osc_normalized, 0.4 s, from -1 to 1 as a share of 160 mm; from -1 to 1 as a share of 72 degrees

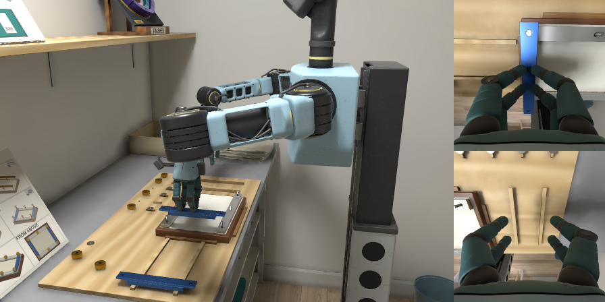R 422 -274 941, 0 0 -100, 0 -100 0, 64, tips 19 -40 131, 19 40 131, -19 40 131, -19 -40 131. L 384 118 928, 0 1 -100, 0 -100 -1, 6, tips 19 10 131, 19 -12 132, -19 -12 132, -19 10 131. Base. Camera 56 1143 1403, 20 -94 -29, -98 -21 0

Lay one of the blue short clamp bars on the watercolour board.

[0.000, -0.003, -0.001, 0.000, 0.000, 0.000, -0.14, 0.000, 0.000, 0.000, 0.000, 0.000, 0.000, 0.000, 0.000, 0.000, 0.000, 0.000, 0.000, -0.004, -0.092, -0.078, 0.000, 0.000, 0.000, 1.00, 0.000, 0.000, 0.000, 0.000, 0.000, 0.000, 0.000, 0.000, 0.000, 0.000, 0.000, 0.000, 0.000, 0.000, 0.000]
